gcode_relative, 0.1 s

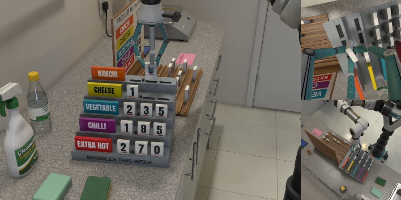R 508 -141 224, 0 0 -100, 64 77 0, 17, tips 0 -15 199, 12 7 198, -13 9 199. Base. Camera 227 921 728, 22 -84 -49, -97 -26 0

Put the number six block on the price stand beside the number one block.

G91 G1 X0.0 Y7.4 Z-9.6 A0.1 B0.2 C-3.1 S2.1
